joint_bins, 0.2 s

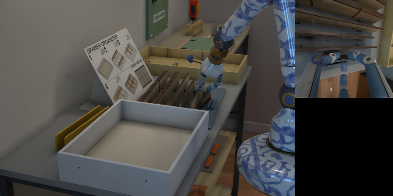R joints 38 9 -11 129 -25 14 101, 340 -357 89, 23 -45 -86, -61 -76 23, 23, tips 0 -20 147, 17 10 147, -17 10 147. Torso joints 485. Camera 368 1355 696, 11 -93 -36, -99 -12 0

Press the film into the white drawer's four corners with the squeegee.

128 128 128 128 128 128 128 43 128 128 128 128 128 128 128 128 128 128
